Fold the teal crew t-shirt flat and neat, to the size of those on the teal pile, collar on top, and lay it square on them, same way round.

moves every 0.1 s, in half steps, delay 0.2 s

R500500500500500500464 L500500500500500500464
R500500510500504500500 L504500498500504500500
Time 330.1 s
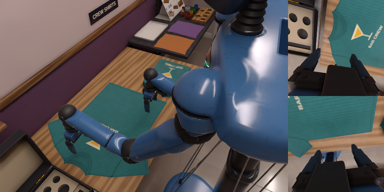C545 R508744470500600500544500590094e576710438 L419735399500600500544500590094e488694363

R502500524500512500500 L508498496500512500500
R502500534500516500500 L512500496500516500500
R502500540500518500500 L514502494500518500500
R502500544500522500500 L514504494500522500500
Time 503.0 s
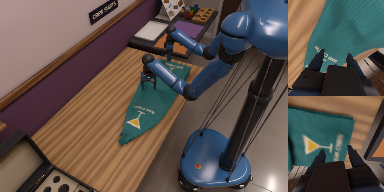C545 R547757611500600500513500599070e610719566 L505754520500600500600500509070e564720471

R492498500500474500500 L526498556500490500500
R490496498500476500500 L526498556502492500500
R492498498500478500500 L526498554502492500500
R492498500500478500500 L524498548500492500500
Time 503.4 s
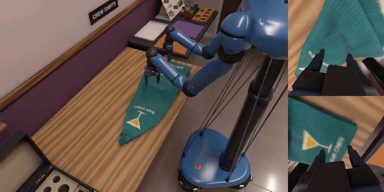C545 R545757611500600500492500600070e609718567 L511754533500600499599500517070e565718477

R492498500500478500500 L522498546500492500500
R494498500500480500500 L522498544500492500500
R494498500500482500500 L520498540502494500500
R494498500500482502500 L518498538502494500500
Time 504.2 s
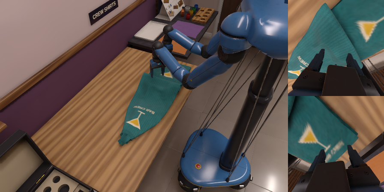C545 R541757611500600500463500593070e606717568 L521753552500600500596500527070e565713488

hold
hold
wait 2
R502498498
hold
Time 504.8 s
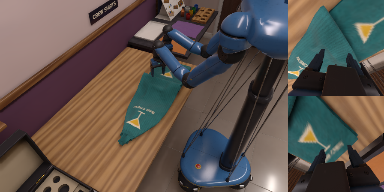C545 R541757611500600500461500592070e606717568 L521753553500600500596500528070e565713489

hold
hold
B500499503
B498497510
R502500500 B496494521
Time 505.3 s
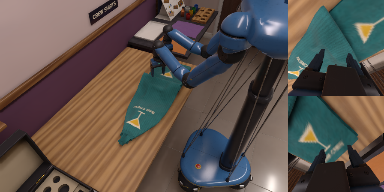C545 R541757610500600500461500592070e606717568 L521753553500600500596500528070e565713489

B494491531
B493489541
B491486550
B490483559
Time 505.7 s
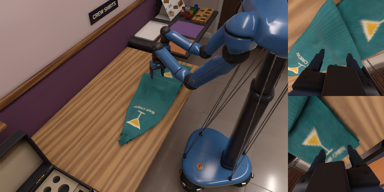C545 R535757605500600500454500589070e604717567 L520753546500600500594500535070e568713486

B489481566
B489480571
B488479574
B487478576
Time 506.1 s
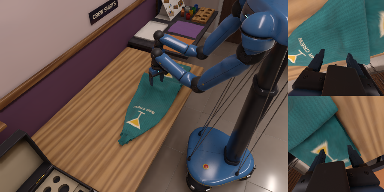C545 R522757588500600500438500579070e597717565 L518753528500600500585500552070e576713479

B487478577
B488478576
B488479574
B488480569
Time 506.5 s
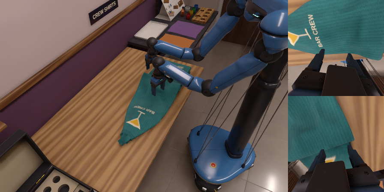C545 R511757566500600500422500562070e589717560 L521753506500600500571500571070e588713472

B490482563
B491484557
B492487548
B493489538
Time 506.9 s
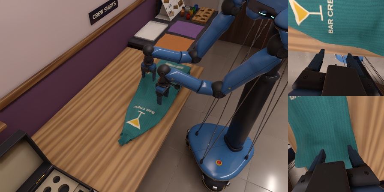C545 R505757544500600500410500544070e582717555 L527753487500600500555500584070e601713468

B495492528
B497495518
hold
hold
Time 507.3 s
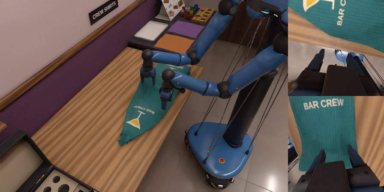C545 R504757532500600500406500534070e579717551 L532753479500600500545500589070e608713467

hold
hold
hold
hold
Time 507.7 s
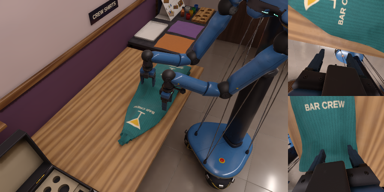C545 R504757531500600500406500534070e579717550 L532753478500600500545500589070e609713467

R498498498500494500500 L498500504
R494498496500488500500 L496500506
R492500494500484500500 L494500508
R492500492500482500500 L494500508
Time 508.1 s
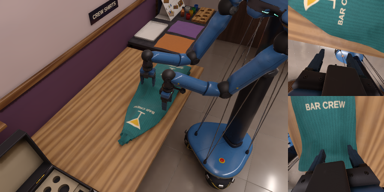C545 R503756531500600500405500531070e579717550 L532753479500600500545500589070e609713467

R492498492500480500500 L494498510
R490496492500478500500 L494498512
R490498492500476500500 L494500512
R488498490500474500500 L492500512
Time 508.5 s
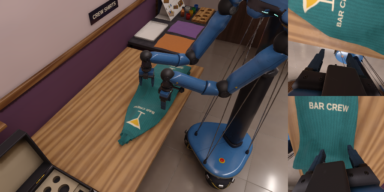C545 R501756530500600500401500517070e577716549 L530753481500600500545500589070e608712468

R488498490500472500500 L490500514
R488496490500472502500 L490500514
R488498488500472502500 L490500514
R488498488500470500500 L492500516
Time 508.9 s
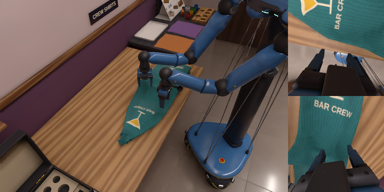C545 R499756528500600500400500496070e574714548 L528753484500600500545500589070e606710469

R486496488500470500500 L490500516
R484496488500470500500 L490500516
R486498488500468500500 L490500516
R486498488500468500500 L490500516
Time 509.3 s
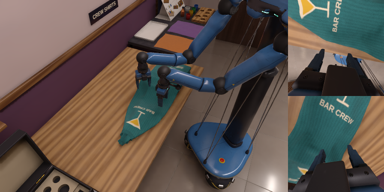C545 R495755525500600500404500473070e571712547 L526754487500600500545500589070e604708471

R486496488500468500500 L490498516
R486496488500468500500 L490500516
R486498488500470502500 L490500516
R488498490500470502500 L490500516
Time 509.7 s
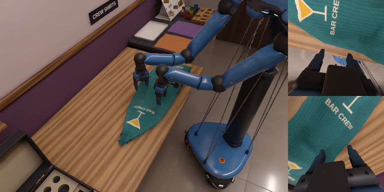C545 R492755522500600500413501450070e568709545 L524754491500600500545500589070e601706473

R488498490500470500500 L490500514
R486496490500472500500 L492500514
R488496490500474500500 L492498514
R490498490500476500500 L490498512
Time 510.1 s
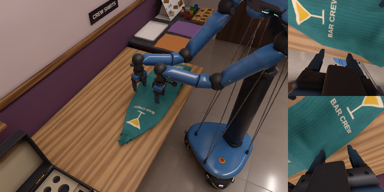C545 R489755520500600500427500431070e565707543 L521754494500600500545500589070e599704474

R488498490500476500500 L492500512
R490498492500478500500 L494500512
R490498492498480500500 L494500510
R492498494498482500500 L494500510
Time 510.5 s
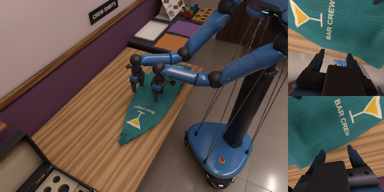C545 R486755518500600500442501419070e562704542 L520754497500600500545500589070e597701476

R494498494500484502500 L496500510
R494498494500486502500 L496498508
R496498496500492500500
hold
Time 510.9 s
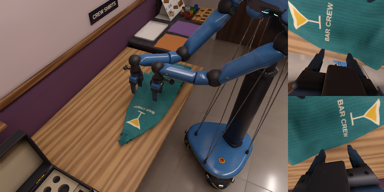C545 R485754516500600500453500412070e561702541 L518754499500600500545500589070e595700477

hold
L500500500
hold
R502508502e500510500 L500508500e500508500
R500522502e500524500 L500522500e500522500
R500536500e500536500 L500536500e500536500
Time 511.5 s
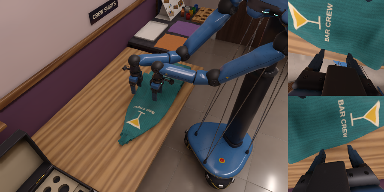C545 R484754516500600500455500411070e560701541 L518754499500600500545500589070e595699478

R500546500e500540500 L500548500e500540500
R500550500e500540500 L500550500e500540500
R500544500e500540500 L500542500e500540500
R500538500e500540500 L500538500e500540500
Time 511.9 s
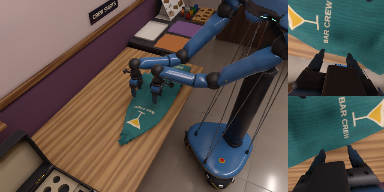C545 R484762516500600500455500411070e560708541 L518762499500600500545500589070e595706478

R500534500e500540500 L502536500e500540500
R500536500e500540500 L502538500e500540500
R502540500e500540500 L500540500e500540500
R502536500e500540500 L500536500e500540500
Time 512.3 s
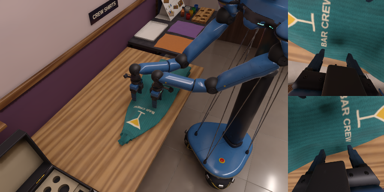C545 R484771516500600500455500411070e560717541 L518772499500600500545500589070e595715478

R500524500e500538500 L500522500e500538500
L502508500
hold
hold
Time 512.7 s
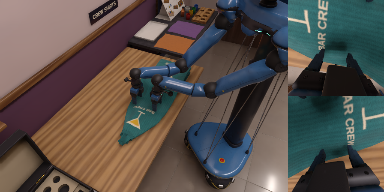C545 R484779516500600500455500411070e560726541 L518779499500600500545500589070e595724478

hold
hold
R502514498 L502514498
R506528496 L504526498
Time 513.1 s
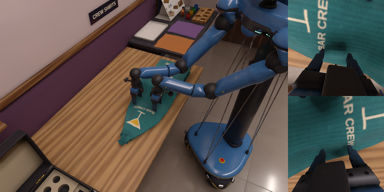C545 R484779516500600500455500411070e560726541 L518779499500600500545500589070e595724478

R506530498 L504530498
R502526500 L502526498
R500522500 L500522500
R500516500 L500516500
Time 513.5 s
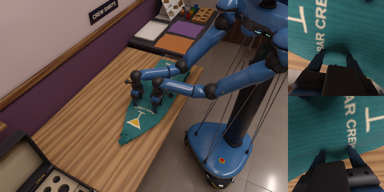C545 R485784515500600500455500411070e561727541 L519784499500600500545500589070e596725477

R500512500 L500512500
R500510500 L502512500
R500508500 L502510500
R500508500 L502510500
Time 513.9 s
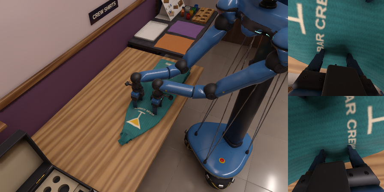C545 R485788516500600500455500411070e561727541 L519787499500600500545500589069e595725477

hold
hold
hold
hold
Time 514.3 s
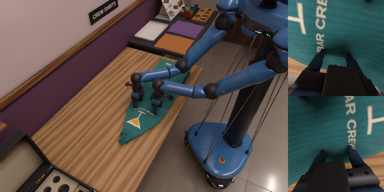C545 R485788515500600499455499411070e561727541 L519788499499600499545501589069e596725477

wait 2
R496506494502500500486 L498508494502498498486
R494506490 L496506488
R496504490
L498508494
hold
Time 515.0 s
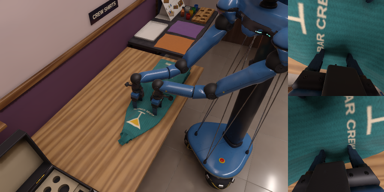C545 R485788515500600500455500411070e560726540 L518788498499600500544501590068e595725477

L502506500
hold
hold
hold
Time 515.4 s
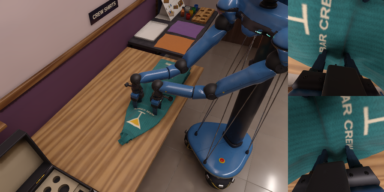C545 R484788514499600500455500411056e560726540 L518788497499600500544501590056e595724477

R498506494500500498486 L498506494500502498486
R494506490 L496508488
R496504492
hold
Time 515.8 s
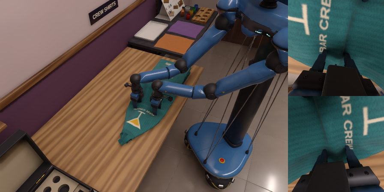C545 R484788513500600499455499411054e559725539 L517788497500600500545501589053e595724477

hold
hold
hold
hold
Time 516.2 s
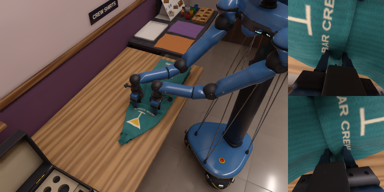C545 R484788512500600499455500411042e559724539 L517788496499600500545501589042e594724476

hold
R496506494502500500490 L498506492502500498490
R494506490502500500490 L496506488502500498490
R496504492500500500490 L496508490500500500490
R498504496500500500490
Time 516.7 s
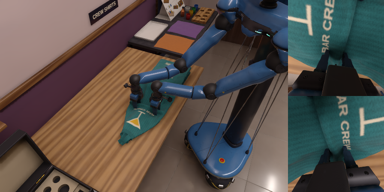C545 R483788512500600500455500411042e558724538 L517788495500600500545500589042e594724476

R500506500500500500496 L502508498500500498495
hold
hold
hold
